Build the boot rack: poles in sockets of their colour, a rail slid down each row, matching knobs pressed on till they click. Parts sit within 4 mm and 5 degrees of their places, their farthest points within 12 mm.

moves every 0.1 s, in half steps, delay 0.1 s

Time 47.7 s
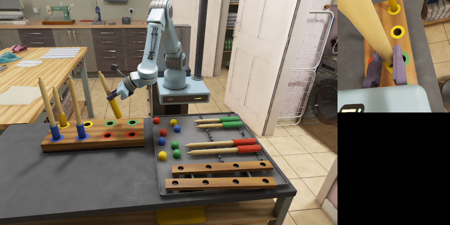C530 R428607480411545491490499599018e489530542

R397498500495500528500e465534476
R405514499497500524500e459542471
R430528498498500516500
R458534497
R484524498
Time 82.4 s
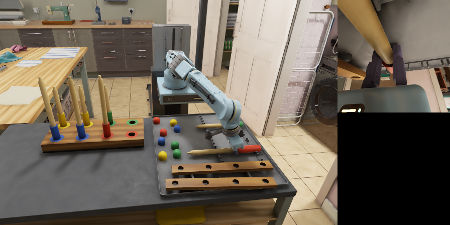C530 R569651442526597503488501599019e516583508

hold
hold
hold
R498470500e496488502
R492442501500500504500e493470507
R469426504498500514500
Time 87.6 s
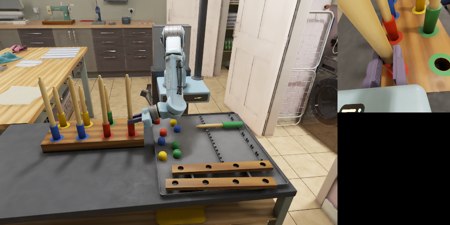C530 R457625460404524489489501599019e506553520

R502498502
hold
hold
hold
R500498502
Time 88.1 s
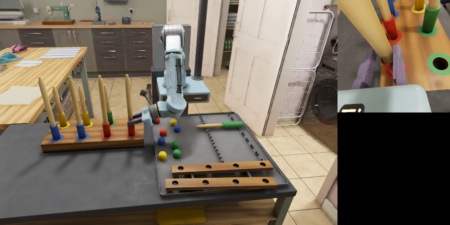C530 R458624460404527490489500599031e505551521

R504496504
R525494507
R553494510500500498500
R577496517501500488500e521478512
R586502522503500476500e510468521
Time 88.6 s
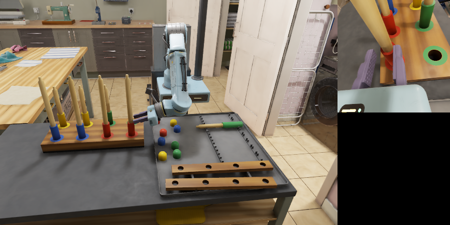C530 R468623463405530490489500599031e509548523

R586506524504500468500e501466524
R584510524504500464500
R578510523504500462500
R576510523505500460500
R578508523505500460500
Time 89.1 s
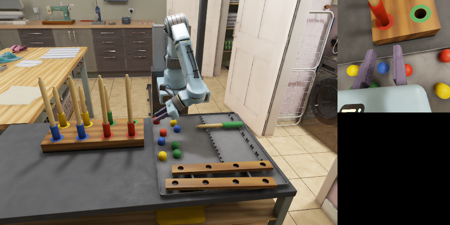C530 R490625469420559490488500599031e508540529

R578508523505502460500
R578510523506502462500e477488511
R580510523506500462500
R578508521504500462500
R578506521504500462500
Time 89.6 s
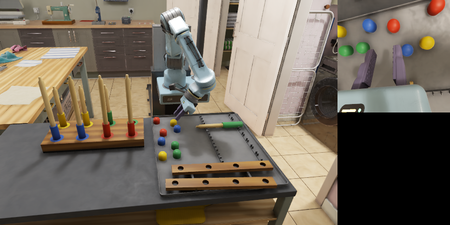C530 R512627475446584494488500599031e504536532

R580508523504500462500
R580508523504502462500e472504501
R578506523504502462500
R578506523505500460500
R582506524505500460500
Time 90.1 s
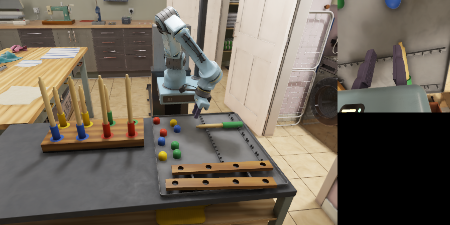C530 R534629481479598497488500599031e498536533

R578506521504500462500
R582504522506500462500
R580504523506500462500e472528483
R582512524505500460500e470536478
R572520520504502464500e475540475
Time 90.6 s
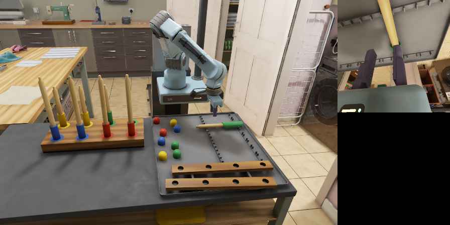C530 R556631488514599502487500599031e491542529

R551534514503502476500
R527544507502500486500
R508532503
hold
hold
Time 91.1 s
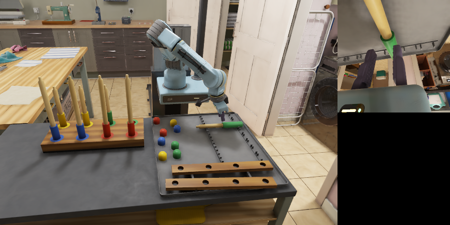C530 R564638490526597503487500599031e490549525

R500500500
R500504500
R500520500
R498538500
R498544498
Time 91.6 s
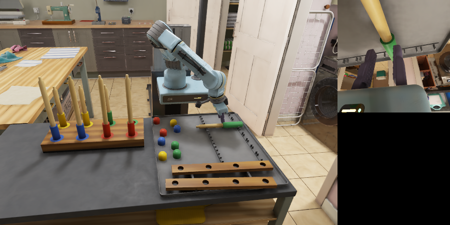C530 R564642490526597503487500599031e490551523

R498542498
R500538496
R500532496
R500516496
hold
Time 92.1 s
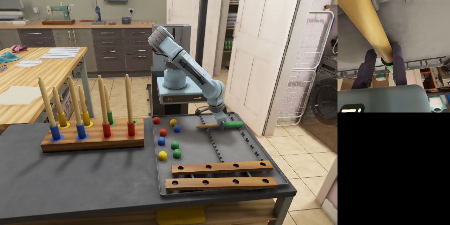C530 R564651489526596503487500599031e492556520

R500500500
R500500500500500502469
hold
hold
hold
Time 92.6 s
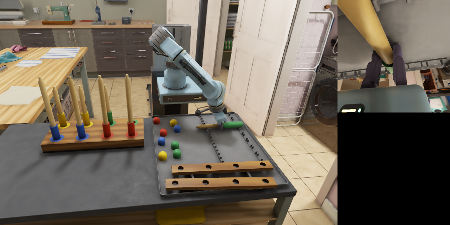C530 R563651489525597503487500599019e492556520

hold
hold
hold
hold
R498472500
R494442501500500502500
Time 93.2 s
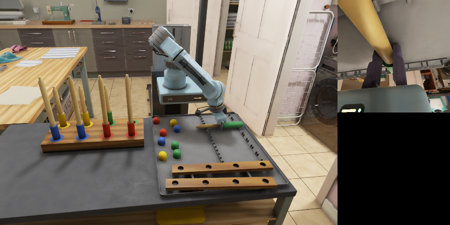C530 R563649489525597503488500599019e492555521

R470426499497500512500e490448535
R444428497497500524500
R424446497496500532500
R416464496496500536500
R410474496495500540500
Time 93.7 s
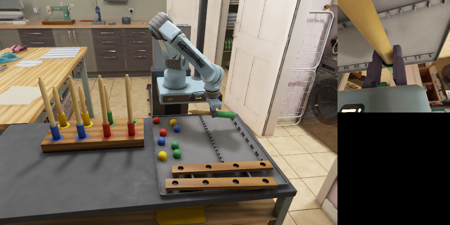C530 R548633488503600500488501599019e492539531

R410476496495500540500
R410476498495500540500e515468528
R410476496495498540500
R410474496495500540500
R412472496495500540500
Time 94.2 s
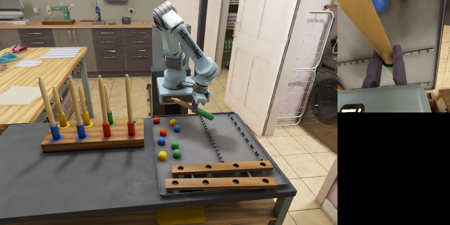C530 R523626487467594496488500599019e497530539

R410472496495500540500
R408472495495498540500
R410472496495498540500e511488511
R412472496496500538500
R410472496495500540500
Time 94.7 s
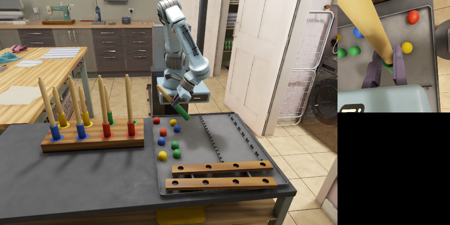C530 R499618487436577492488500599019e501526543

R412470498495500540500
R414470496495500540500
R412470496493500540500
R412470496493498540500e498504496
R414470496496498538500
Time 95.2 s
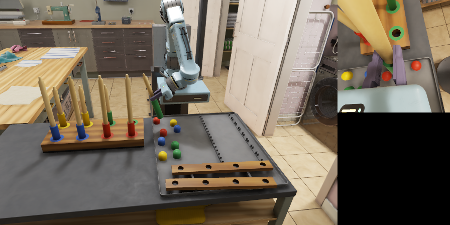C530 R475610486413548489488500599019e503525544

R410480496496500538500
R412494496496500536500
R430518496497500524500
R456532497
R482524498
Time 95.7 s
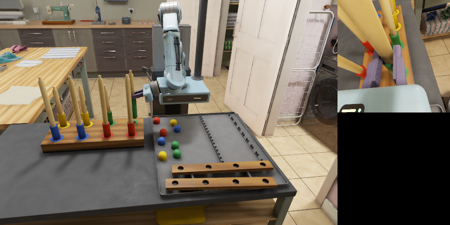C530 R455611485404526488488500599019e501531538

R494510499
hold
hold
R500510500
R500518500502500502500e493512487
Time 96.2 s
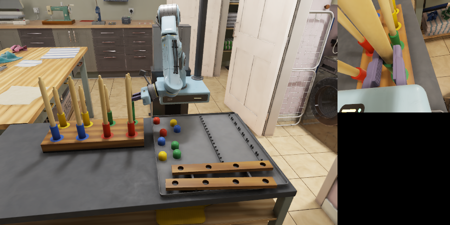C530 R455613485404526488488500599019e500532536

R500520498
R500518500
R502516500
R500520500
R498530500
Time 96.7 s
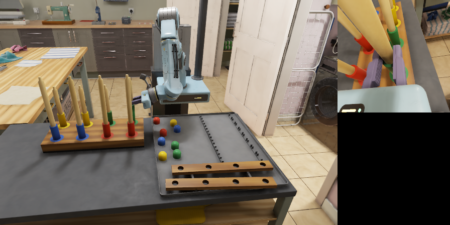C530 R455617485404525488488500599019e500535533

R498540500
R498544500
R498546500
R498544500
R498538500
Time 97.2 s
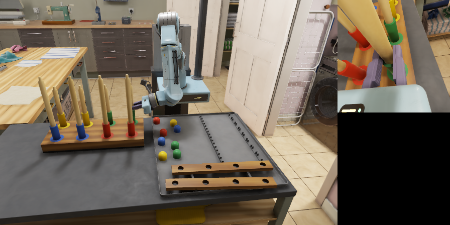C530 R455624485404524488488501599019e500541529

R498530500
R500528500504498496500
R500524498
hold
R500522500
R500512500
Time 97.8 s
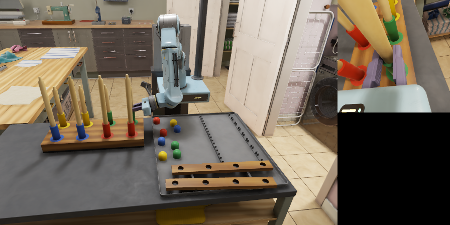C530 R455625485403523488488501599019e500542528

R502502500505498495512
R502500500
hold
hold
R500500500
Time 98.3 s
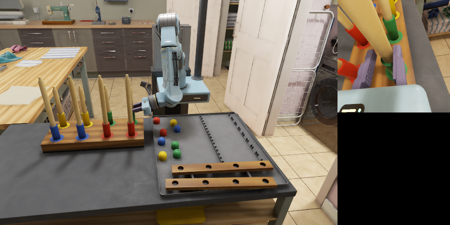C530 R455625485404525488488500599031e500540529

R500498502
R504496504e496496504
R523494507e505494505
R547494508498500498505e522492505
R571498494495496491500e525488507
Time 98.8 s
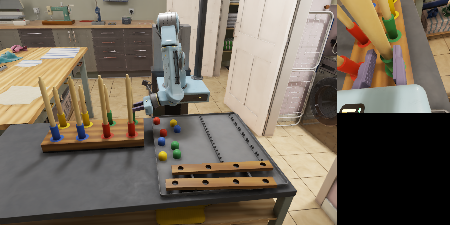C530 R460624486404526488487500599031e502539530

R579502479490490483500e517488508
R575506464485488474500
R567508458483488472500
R562510453485486472500
R562510453485486472500
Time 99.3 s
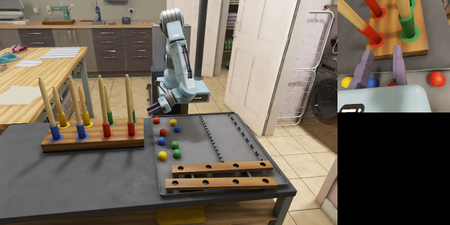C530 R480625477414544473478516596036e503536532

R562510455483486470500
R564510455483486470500e482502500
R564510455483486472500
R564510453483486470500
R564510453483484470500
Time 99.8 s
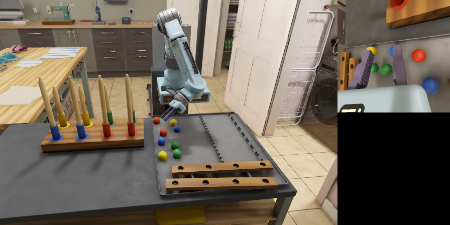C530 R497628464433559455474538589036e500537532

R562508455483484472500
R564508455483486472500
R566506453483486472500e482520486
R564506453483486470500e478524485
R564506455483486470500e482526484
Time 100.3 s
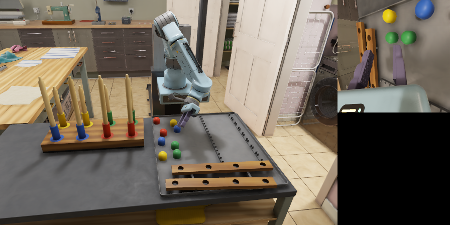C530 R514629451457565438475558578036e496542528

R568506456483484472500e486530482
R566506455483484472500
R564506455483486472500
R564506455483486472500
R566506455483486470500
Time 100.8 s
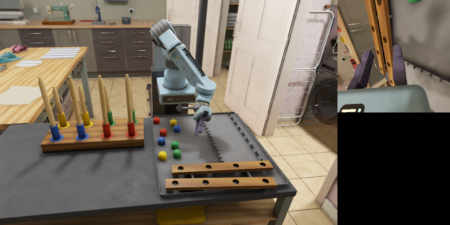C530 R533631439485562423483575564036e493551523

R562506455485486472500
R560518449485486474500e486568466
R557532444485488476500
R534542454490492485500
R516540468
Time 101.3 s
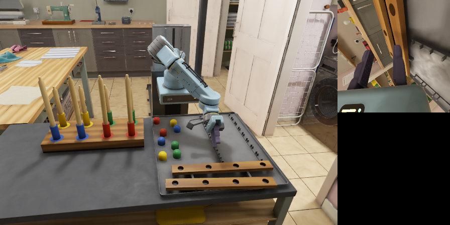C530 R547637425506553416495585553036e492568514

R504524482
hold
hold
hold
hold
R498518496500500498500
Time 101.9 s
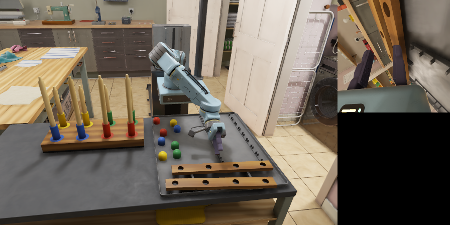C530 R548640423507553415495585552036e493572513

R499534490
R500546484
R502542484
R502530484
R504516482
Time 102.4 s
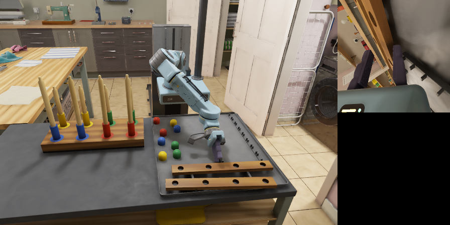C530 R548649420507553415495585553036e494580510

R504506482
R500500484500500500464
R499498490
R500498496
hold
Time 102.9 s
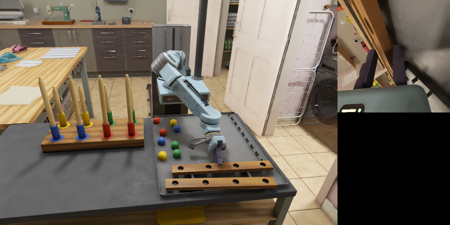C530 R548650416507553415495585553021e496582509

hold
hold
hold
R500490502
R500474504
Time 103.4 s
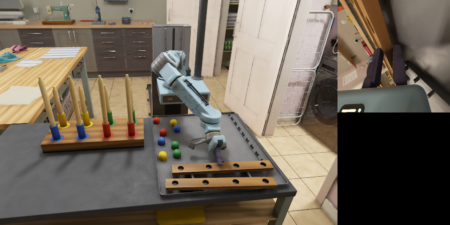C530 R548649416507552415495585552018e496581510

R499458508e493472507
R499452506e493466511
R500458504
R502472504
R500486502
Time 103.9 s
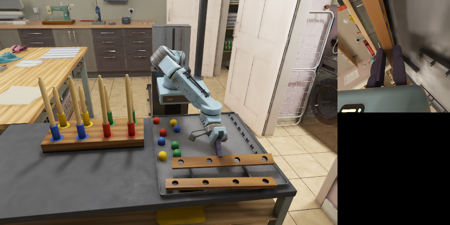C530 R548639417507553415495585553013e495573512

hold
hold
hold
R491480509
R480456518498500500500
R468430529
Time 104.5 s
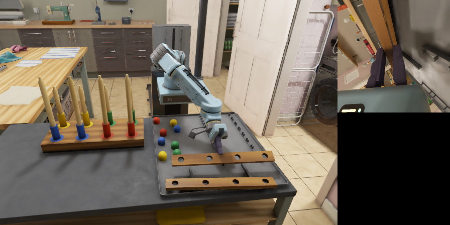C530 R547635419507553415495585552013e493569514

R462418536
R461410540e460422548
R459408542498500500500
R459408540
R459408540
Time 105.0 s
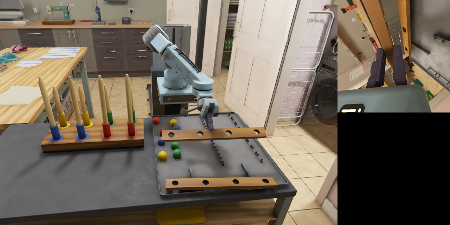C530 R537612429507551414495586551013e483548528

R461408540
R459408540498500500500
R459410540e480438572
R455412539
R449414542498500500500
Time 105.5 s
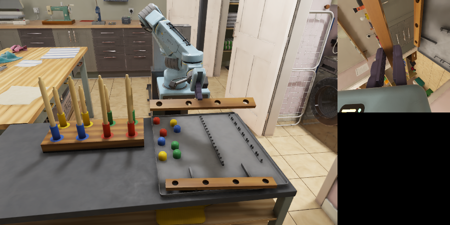C530 R526587440507550414495586550013e478529547

R447418544
R436430547498500500500
R428440548496498500500
R418454547
R410464548496500500500e483476581
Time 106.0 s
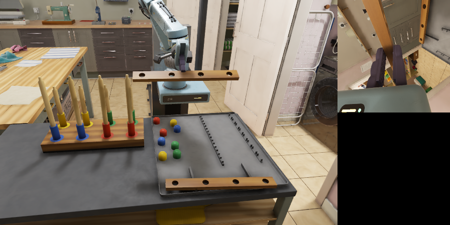C530 R508568453508548413495588548013e475516571

R408478548496500500500e475484574
R404488547496500500500e474490567
R404494547496500500500e471496563
R404498545494500499500e469500557
R402500545e474502553
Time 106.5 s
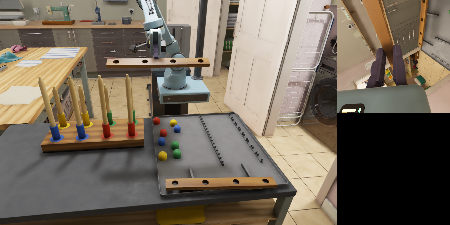C530 R483564467508545411495589545013e468514589

R404502545496498500500e480502550
R402502545494498499500e481504546
R400504543494500499500e475510541
R401510539494500499500e460518536
R402518533494500499500e448528530
